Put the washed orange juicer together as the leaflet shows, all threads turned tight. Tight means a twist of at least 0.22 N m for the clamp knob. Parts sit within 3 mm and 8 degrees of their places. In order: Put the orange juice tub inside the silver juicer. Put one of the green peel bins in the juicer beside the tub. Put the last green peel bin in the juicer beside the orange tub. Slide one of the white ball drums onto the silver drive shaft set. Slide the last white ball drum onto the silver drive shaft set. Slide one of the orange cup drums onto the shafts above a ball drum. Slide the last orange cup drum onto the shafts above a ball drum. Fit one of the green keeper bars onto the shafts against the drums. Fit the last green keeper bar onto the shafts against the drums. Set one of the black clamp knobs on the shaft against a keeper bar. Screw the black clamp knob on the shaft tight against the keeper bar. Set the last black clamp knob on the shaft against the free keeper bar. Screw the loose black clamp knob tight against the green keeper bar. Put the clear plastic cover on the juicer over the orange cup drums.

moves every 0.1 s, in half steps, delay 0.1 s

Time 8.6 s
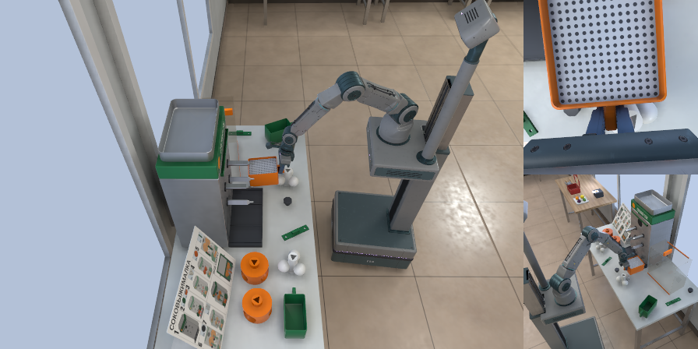C549 R513853562481598493497506600014e581729569

R468520396503502506500
R466522396503502506500
R462524399503504508500
R465524401504504510500
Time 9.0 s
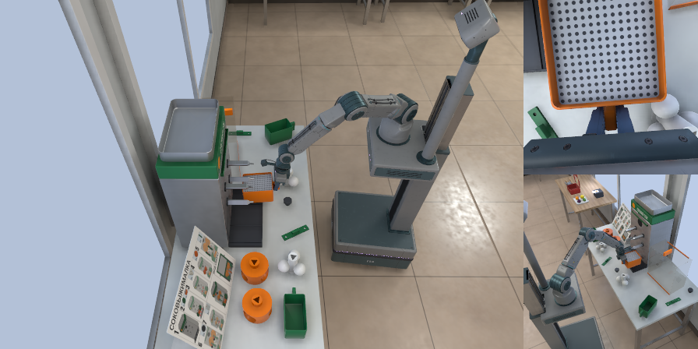C549 R505858539479598496499504600014e583741552

R469524402504502510500
R474520421503502508500e509570448
R479518447
R487508474501502504500
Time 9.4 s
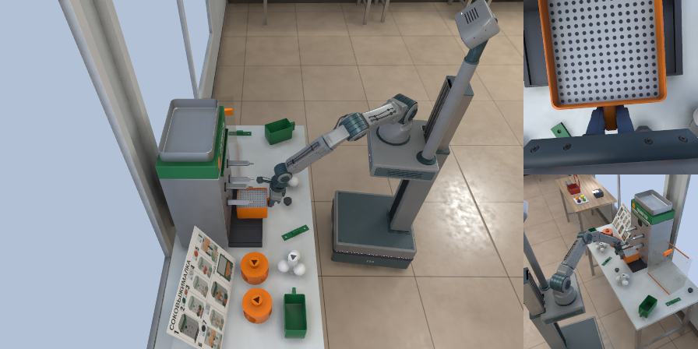C549 R499863520475597500501501600014e585757539

R495500493
hold
hold
hold
hold
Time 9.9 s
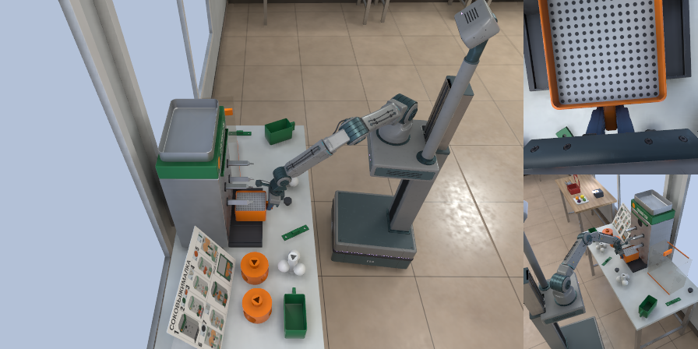C549 R498864518474597500502501600014e585761537

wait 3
R486502500496500503500
R471510499492500503500
R469514497492500501500
R475512496494498501500
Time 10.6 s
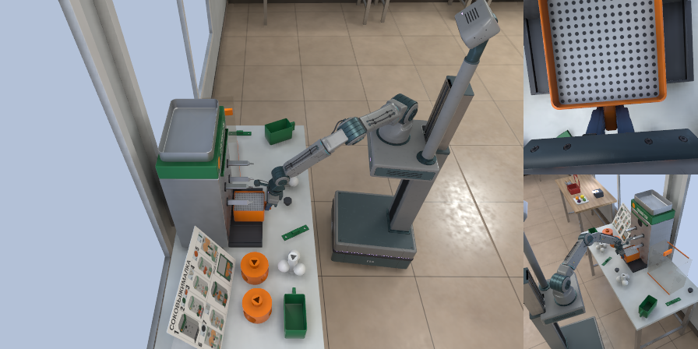C549 R495865518473596498502503600014e583763539

R486510498
R496512501498500502500
R500508502
R500502502
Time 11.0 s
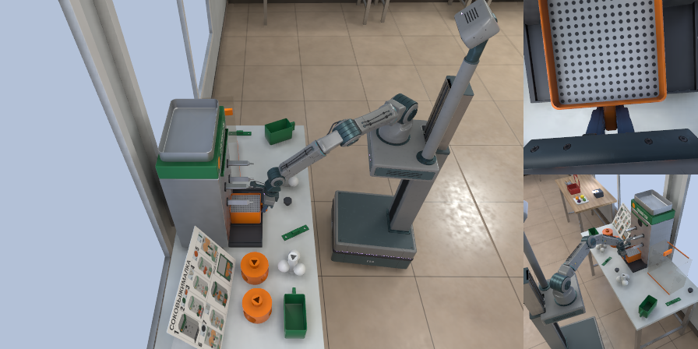C549 R492868517474596495501506600014e580767542

R501500504502500502500
R501502504
R500502502506500501500
R500502500509500503500
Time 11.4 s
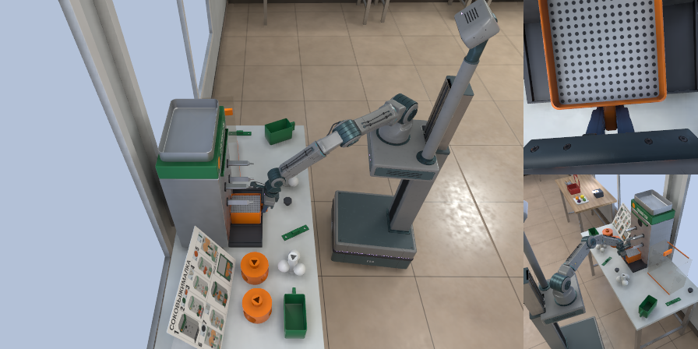C549 R492869518474596496501505600014e580768541

R500504498507500503500
R500504498
hold
R500498498
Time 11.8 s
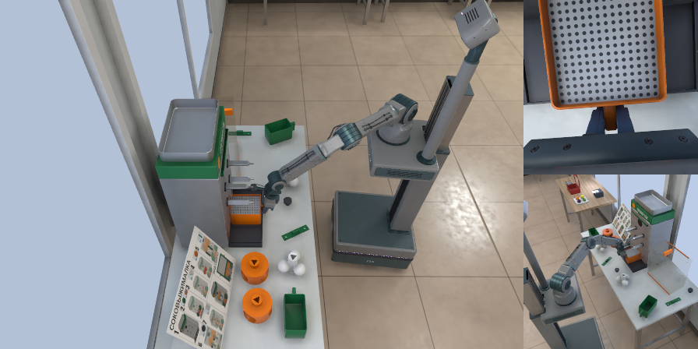C549 R492870517473596500501501600014e580771540

hold
hold
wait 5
R500500500502500500536
hold
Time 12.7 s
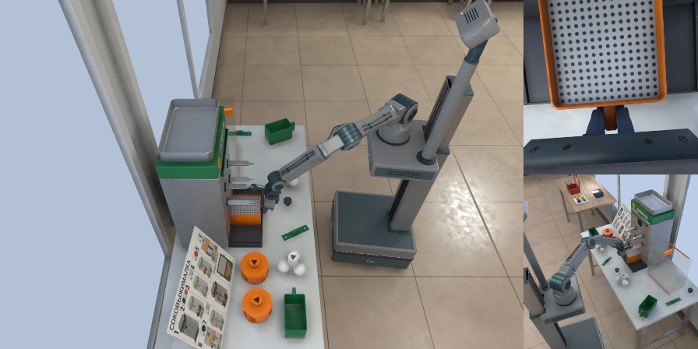C549 R492870517473596500501501600016e580771540

R500500500500500500500
R500500500
R508488501
R522464500
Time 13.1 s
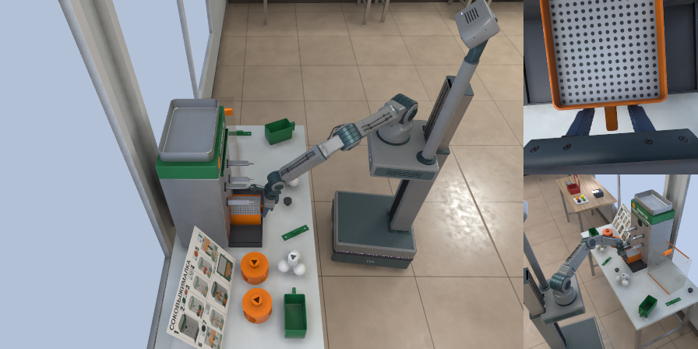C549 R492870517473596500501500600050e580771540

R533444501
R538436508500500498500
R541442527499496494500
R541452562496494490500
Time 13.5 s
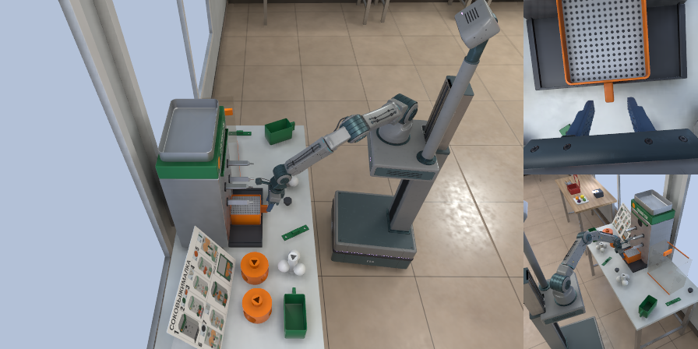C549 R499858518474597499501501600050e585758538

R539466589496492487500
R536478601496490487500
R532488604496490489500e484448564
R530492604496492489500e484458564
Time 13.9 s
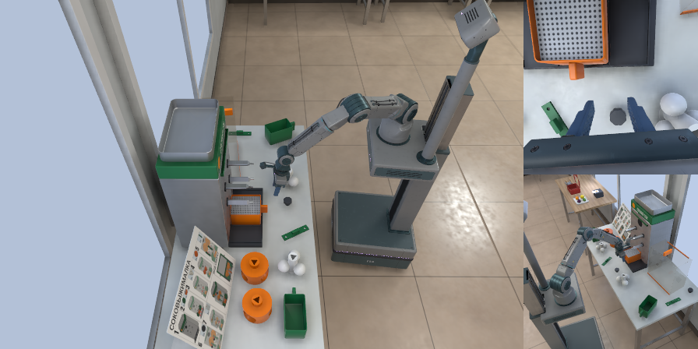C549 R507852537482598495494504600050e585741549

R528494605496492490500
R526494605497490492500
R526494605499490492500
R526496605499492494500
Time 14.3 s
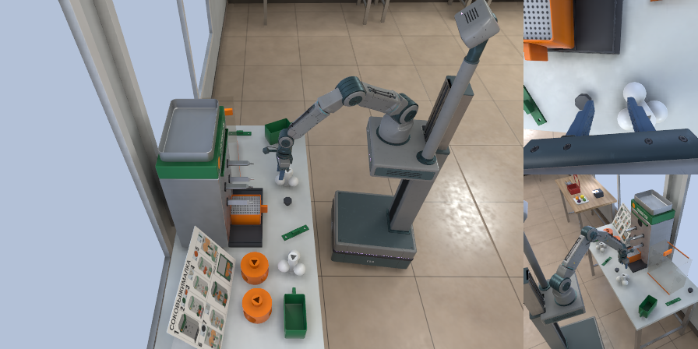C549 R513851560489599492488507599050e582732564

R526498605497492496500
R524496607497492496500
R524496607497492496500
R524496603498492498500
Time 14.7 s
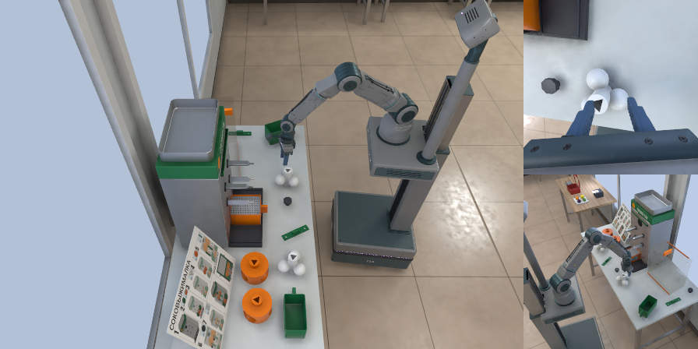C549 R519850583492599490482509598050e580726580

R526496605500492500500
R526496605500492502500e507486564
R526496605500494502500e507488566
R524496605501494504500e510490569
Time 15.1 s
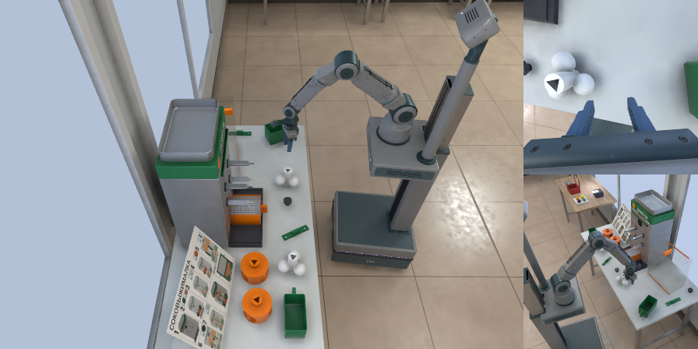C549 R525849606492599489476509597050e581723596

R526494605499492504500e514490573
R526494605499492506500
R526496605501492508500
R528496605503494508500
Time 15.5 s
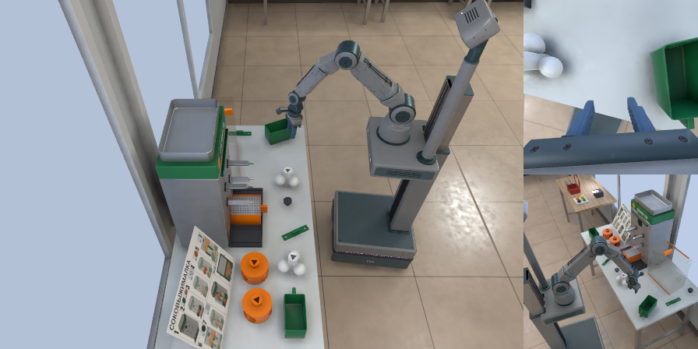C549 R531848629489599488470508595050e584721612

R530496604503494508500
R530498604502494510500
R530504604502494512500
R532512602504494511500
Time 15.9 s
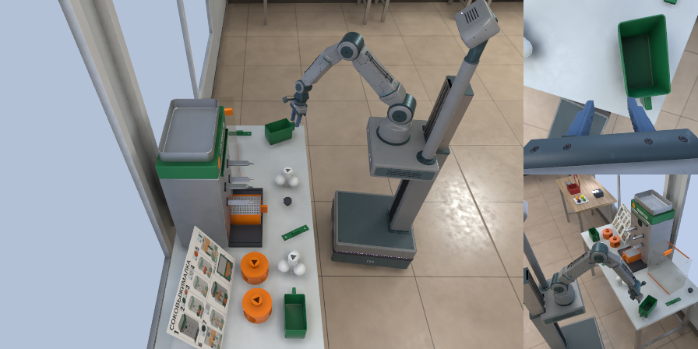C549 R537848652483598489465504594050e590720629

R527522585504494511500e526518569
R518530560502496510500
R510526533501498506500
R504512511
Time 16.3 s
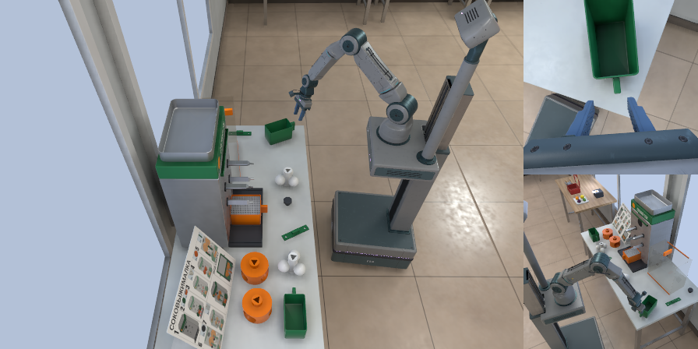C549 R543853669476597491461499592050e596724644

R500502502
hold
hold
R486518498500498500500
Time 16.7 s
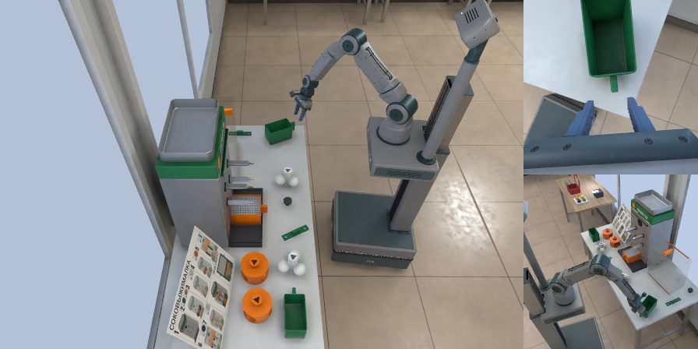C549 R543854669476597491461499592050e596725646

R469536495500496500500
R465546496500496500500
R471546497
R483546495
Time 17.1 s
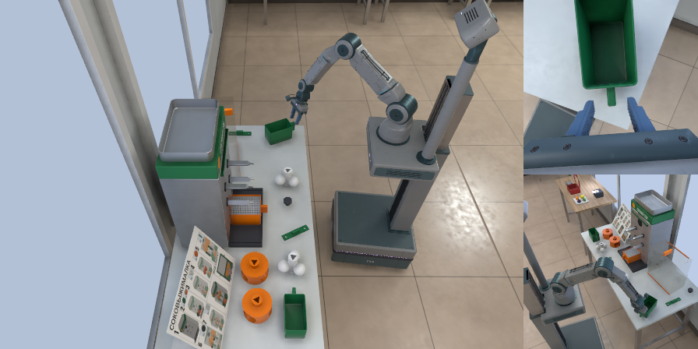C549 R537861669476597490459499591050e592731647

R489546496
R493538497
R496528499
R498518498
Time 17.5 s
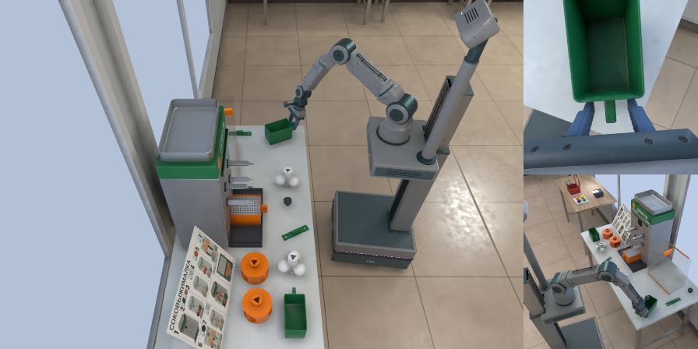C549 R534870668476597490459499591050e588739650

R498512498
R500508500
hold
R500500500
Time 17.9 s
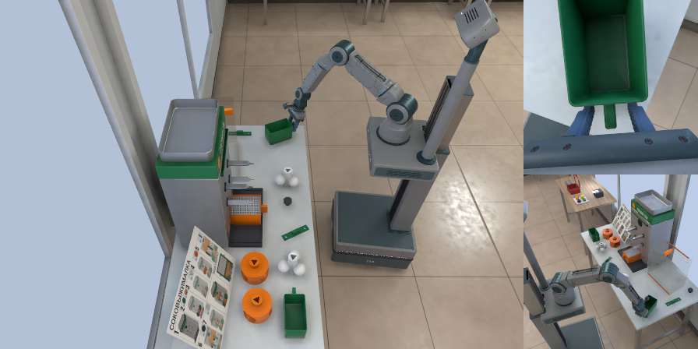C549 R534873668476597490459499591050e587742651

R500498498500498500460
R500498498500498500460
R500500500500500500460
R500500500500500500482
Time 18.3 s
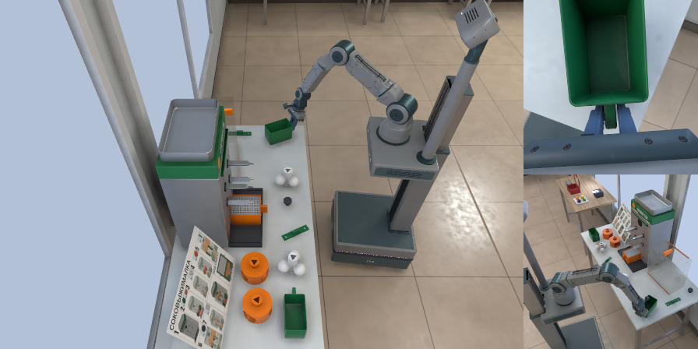C549 R534873668476597490458499591013e587742651

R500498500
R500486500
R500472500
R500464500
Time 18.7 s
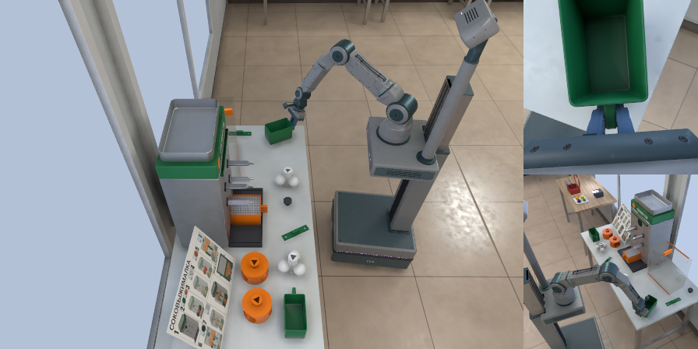C549 R534871668476597490458499591014e587741650

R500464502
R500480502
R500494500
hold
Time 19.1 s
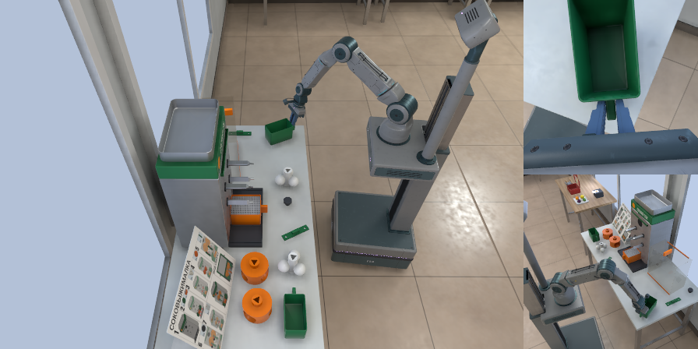C549 R534865668476597490458499591014e589736648

R500500500
R500500500500500500537
hold
hold
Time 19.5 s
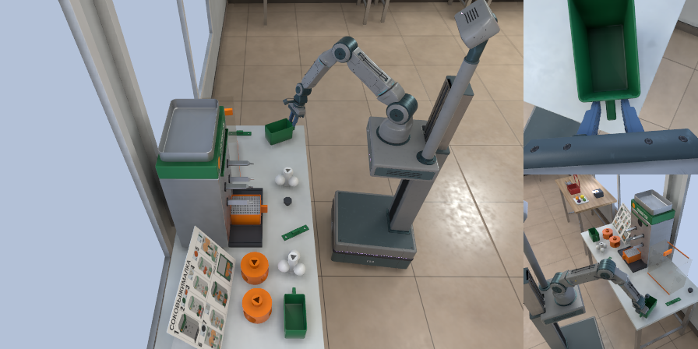C549 R534865668476597490458499591045e589736648

hold
R500504500
R502518500
R502532502
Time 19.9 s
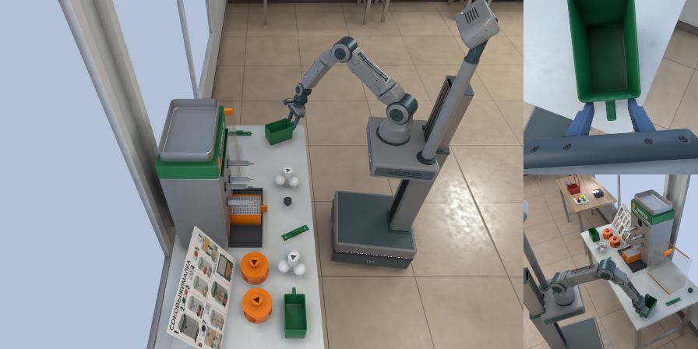C549 R534866668476597490458499591050e589736648

R500530502
R500520500
R500512498
R500510500
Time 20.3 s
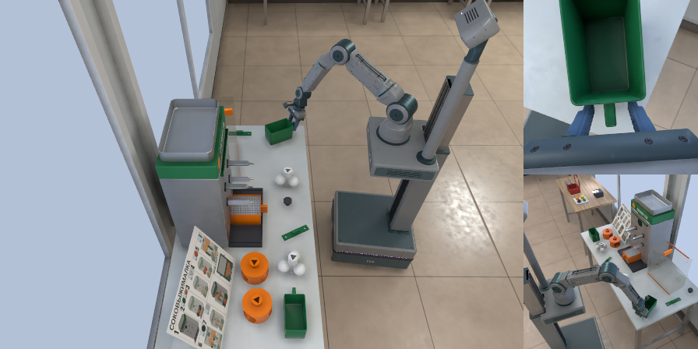C549 R534872668476597490458499591050e588740651

hold
hold
R500500498500500500460
R500500498500500500460
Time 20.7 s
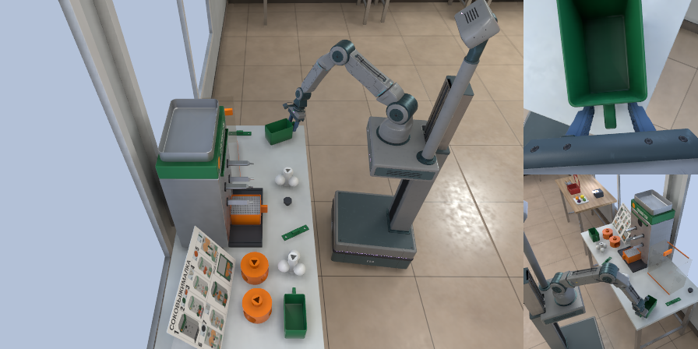C549 R534873668476597490458499591048e588742651

R500500500500500500466
hold
R500498500
R500486500
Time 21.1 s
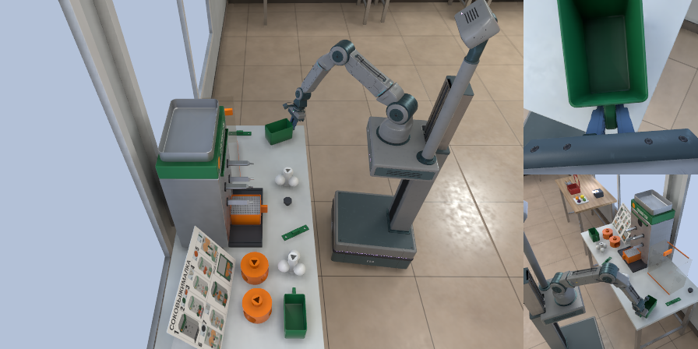C549 R534873668476597490458499591014e588742651

R500472500
R500464500
R500464500e506474485
R500478500
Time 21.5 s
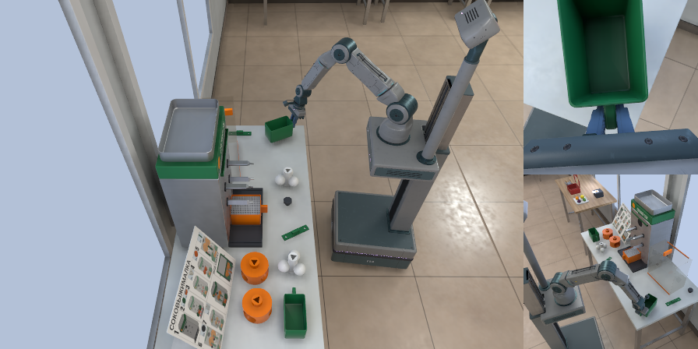C549 R534867668476597491458499591014e588738649

hold
hold
hold
R496486478498504500500
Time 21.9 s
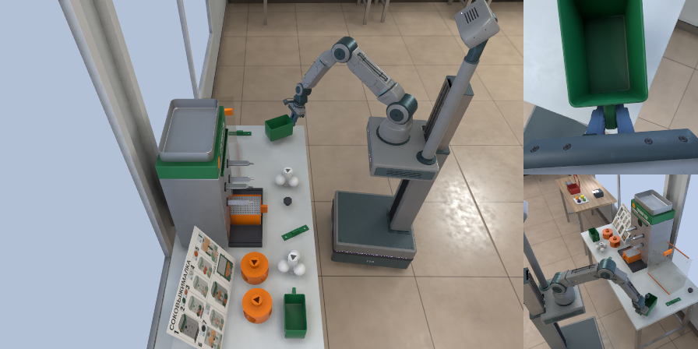C549 R534865668476597490458499591014e589736648

R490472453498508498500
R483468426497508494500
R478470408495510495500
R477470400495510495500
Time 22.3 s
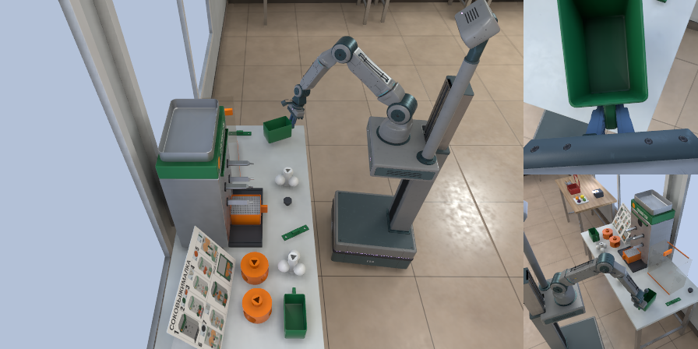C549 R532860656478597490463502593014e587731640

R477468400495510495500
R477470398495508497500
R479474398497508496500e488480417
R479478400497510496500
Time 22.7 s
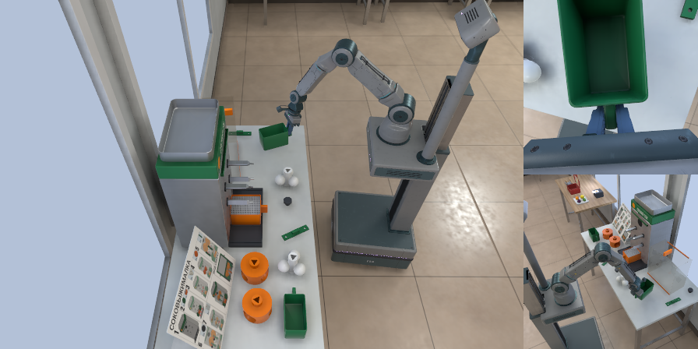C549 R526854634481597488470506595014e583726624

R476480397498510498500
R477482398500510500500
R475484399500510500500
R476484397500510502500
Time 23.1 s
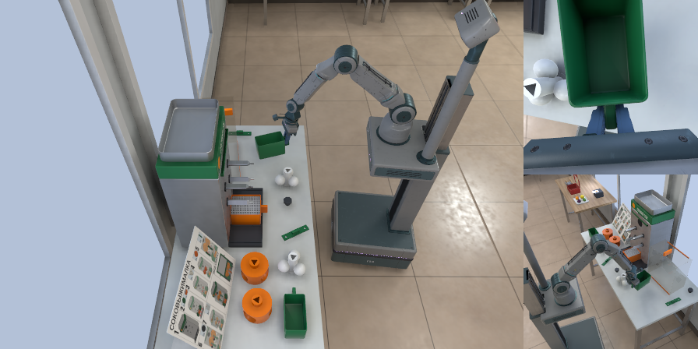C549 R521850612481598489478507597014e581723606

R479488398502508502500
R481494398502508502500
R482500396500508502500
R480506396500508502500
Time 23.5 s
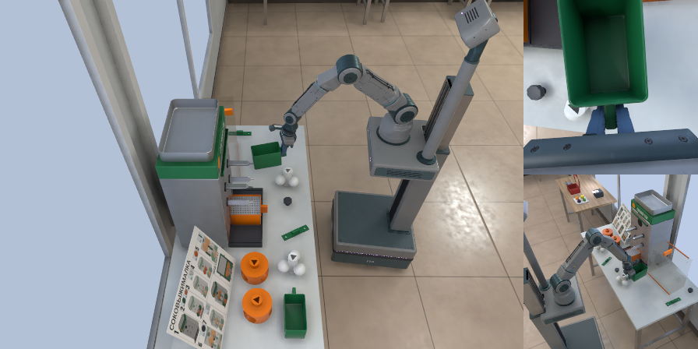C549 R516848589480598491485506599014e582723588

R475512399503508504500e503530408
R467522402505510505500
R462528407505514507500
R453532415505514507500
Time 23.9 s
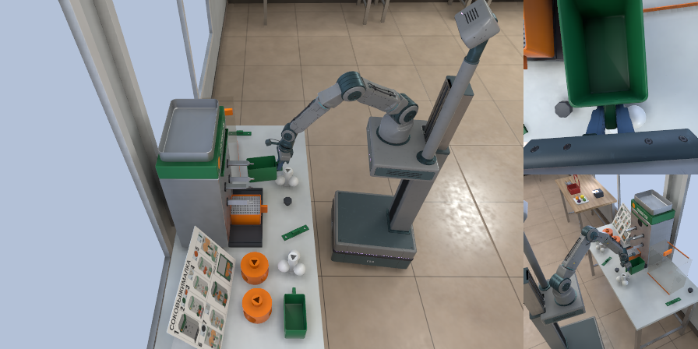C549 R510852567477597495492503600014e582729568

R448536424503510506500
R451530441501508506500
R459518462501506506500
R477506482
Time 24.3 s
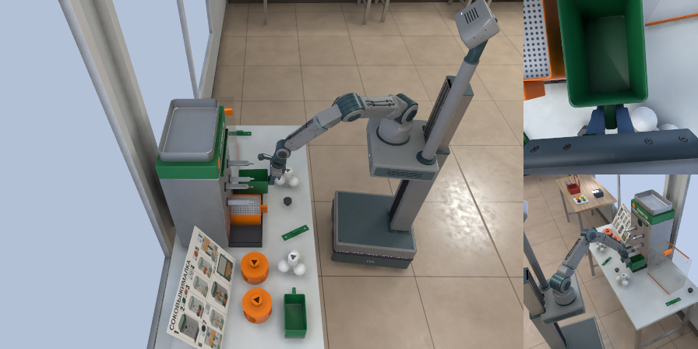C549 R500859552474597499500501600014e581743553

hold
hold
hold
hold
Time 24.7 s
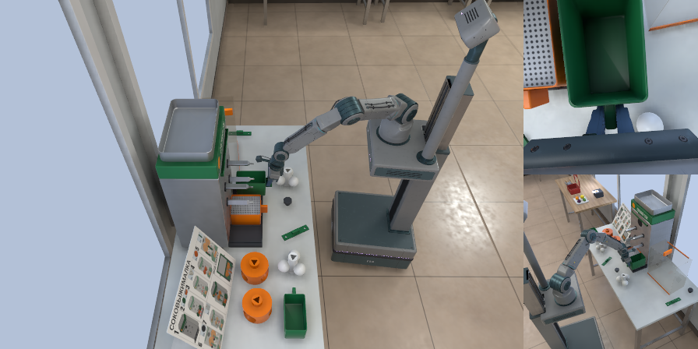C549 R498859551473596500501501600014e580746551

hold
R490506491498502500500
R481514481494502501500
R478518475490500502500
R478516477490500502500
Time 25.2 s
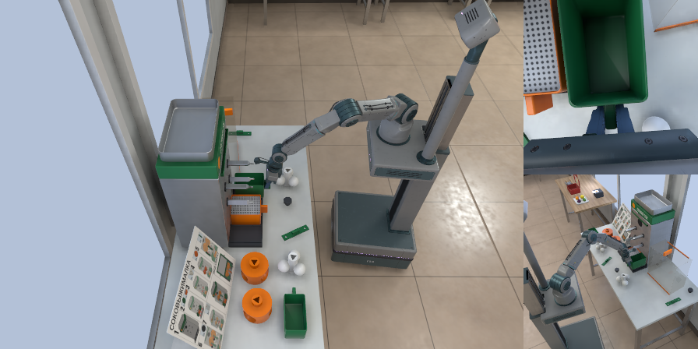C549 R495862548473596497502503600014e579749552

R485512484
R492512491496500501500
R497512494
R498510500
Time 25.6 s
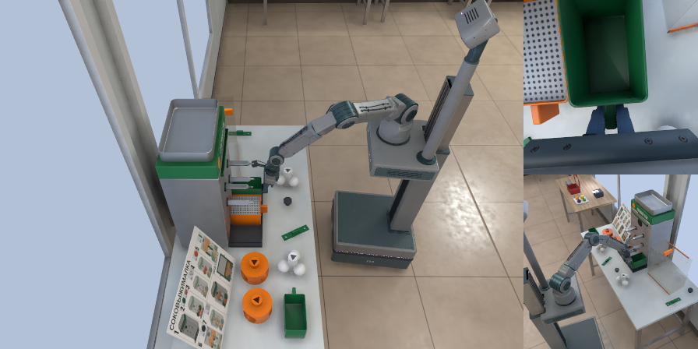C549 R492865545473596493502508600014e576753553

R500506502
R501502506502500502500
R501500506504500501500
R500502500506500501500
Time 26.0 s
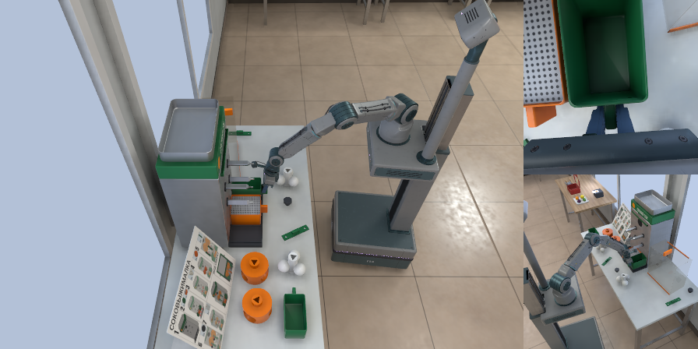C549 R492866546473596494501507600014e575754554

R500504500510502500500
R500504498510500500500
R500504498506500501500
R500504498
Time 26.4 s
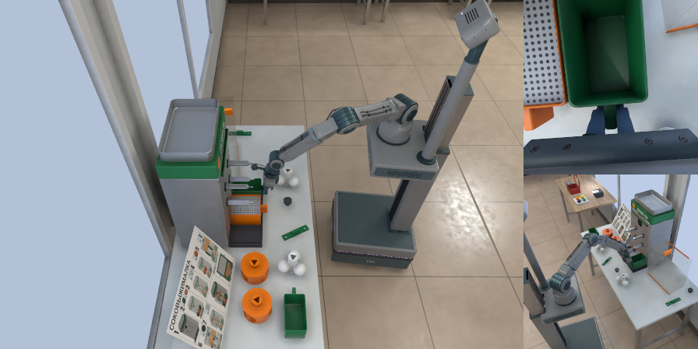C549 R492867545473596500502501600014e577757549

hold
hold
R500500500500500500536
hold
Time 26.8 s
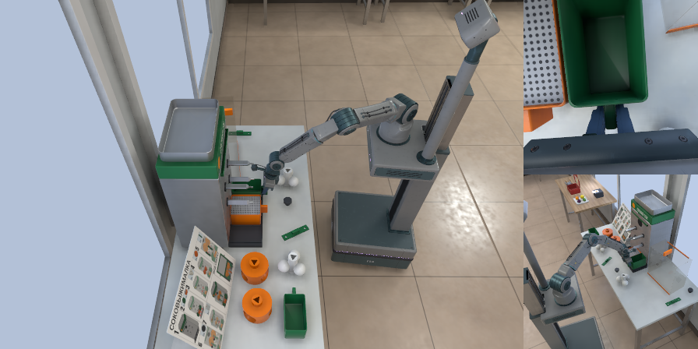C549 R492867545473596500502500600018e577758549

hold
hold
R508488499
R520464499
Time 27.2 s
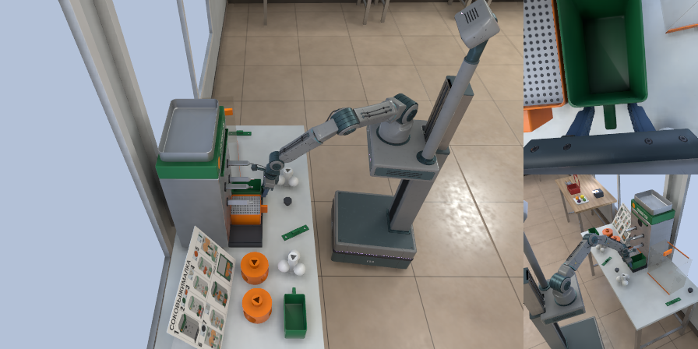C549 R492867545473596500502500600050e577758549

R531446503
R536440508
R541450527498498500500
R546462557e516428536
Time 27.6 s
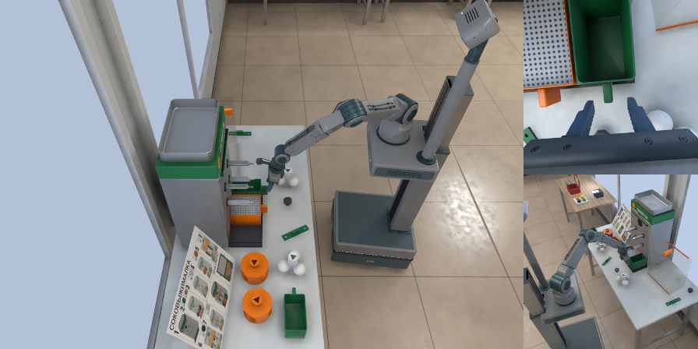C549 R499856546472596500501501600050e582747548

R547474583496498501500e507432556
R542480594496496501500
R539486597
R537492599
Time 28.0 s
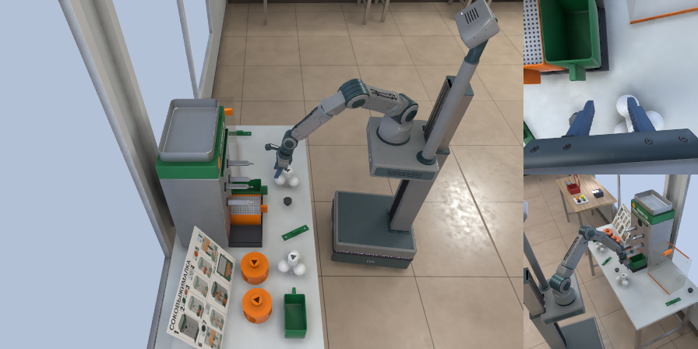C549 R509851564471596497499503600050e584732560

R535498599
R533500600502498498500
R533502600
R533504600
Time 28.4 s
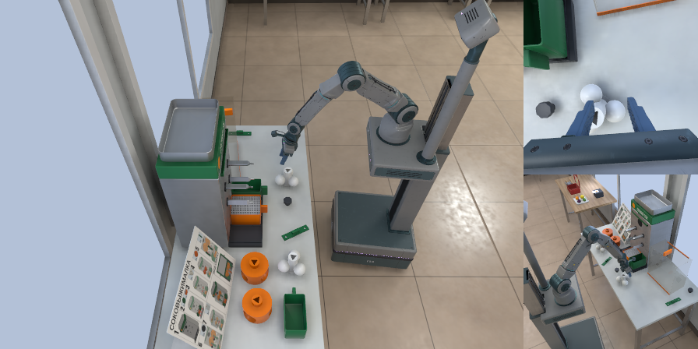C549 R517851586472596497498502600050e583724578

R533506600502500500500
R533506600
R535506599502498498500
R535506599502498498500
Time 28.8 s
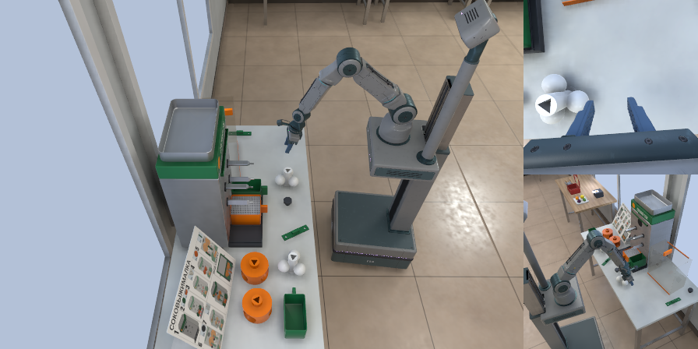C549 R524852607472596499498501600050e583720598

R529506588
R522506569502500500500
R515504542
R507502515
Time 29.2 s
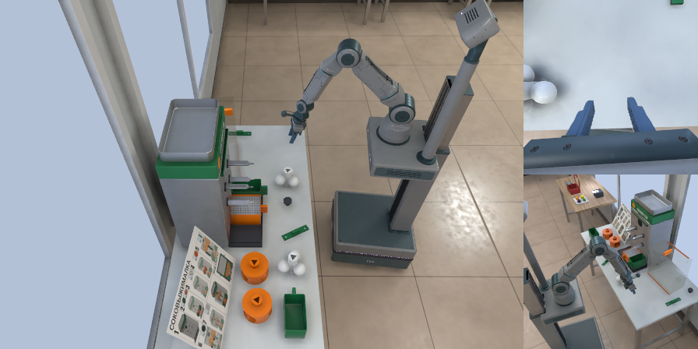C549 R530853625473596500497499600050e585720614

hold
R500500500
hold
B497500504
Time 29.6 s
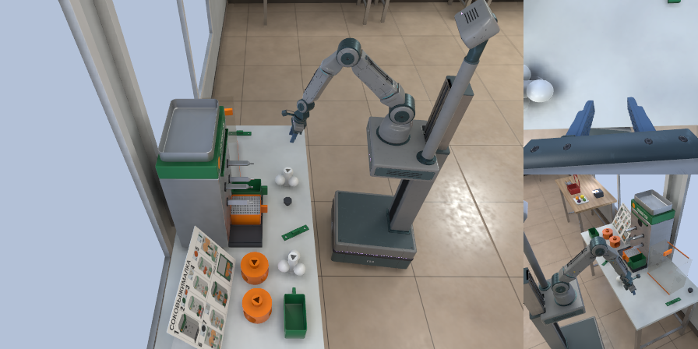C549 R531853626473596500497499600050e586720615

B488500514
B476499529
B463498545
R503498496 B452498557
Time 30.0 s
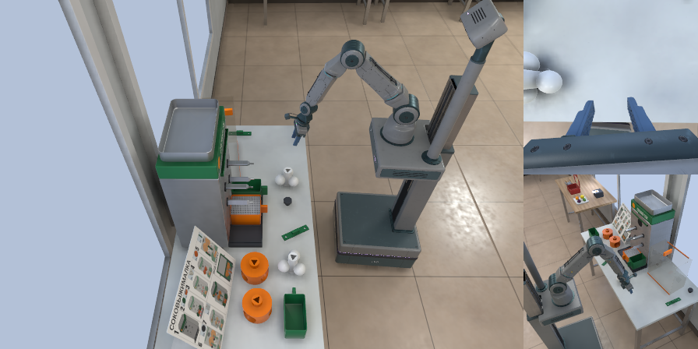C549 R536854617473596498491499600050e590720612

B445497564
R502498500 B440496570
B438496573
B439496570
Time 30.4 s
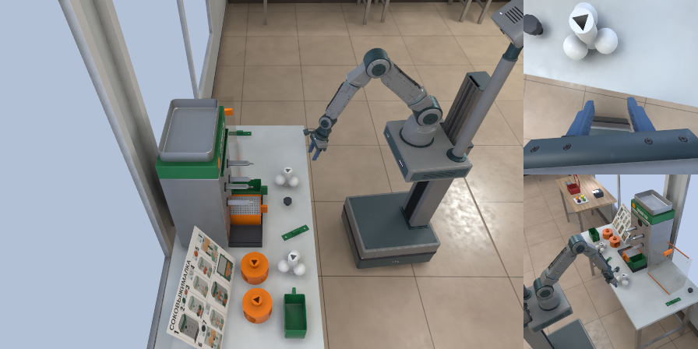C549 R559853588474596493472499596050e611720595

B444496566
B450497558
B459498546
B470498533
